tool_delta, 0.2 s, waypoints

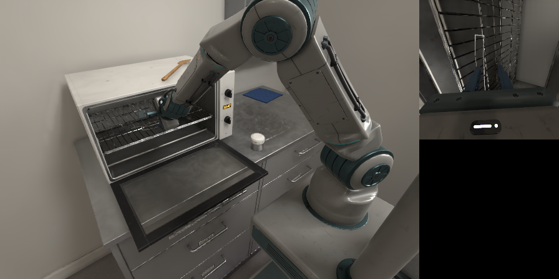R -202 366 703, -47 58 67, -34 -82 47, 33. Camera 1444, -1 55 83, 100 2 0

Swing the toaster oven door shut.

R500500500500500500500
